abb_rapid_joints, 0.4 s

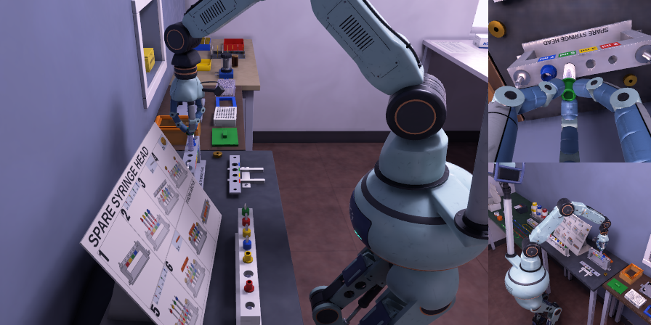R joints 25 32 86 4 55 -74, 491 -235 965, -1 0 -100, 69 73 -1, 11, tips 0 -14 146, 11 6 147, -12 6 147. Torso joints 273. Base. Camera 401 823 1452, -5 -87 -49, -100 5 1
MoveAbsJ [25.0,31.9,86.0,3.8,55.2,-73.5], vmax, fine, tool0;
g_MoveTo 10.7;
Set_thumb [0.0,-14.2,146.4];
Set_index [10.8,6.4,146.6];
Set_middle [-11.5,6.5,146.7];
Set_torso [273.3];
Set_base [0.0,0.0,0.0];

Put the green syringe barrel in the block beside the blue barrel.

MoveAbsJ [24.8,35.2,87.3,4.0,50.6,-73.7], vmax, fine, tool0;
g_MoveTo 0.0;
Set_thumb [0.0,-5.0,142.8];
Set_index [-0.1,1.1,140.6];
Set_middle [-0.6,-0.5,140.4];
Set_base [-0.2,0.2,0.0];
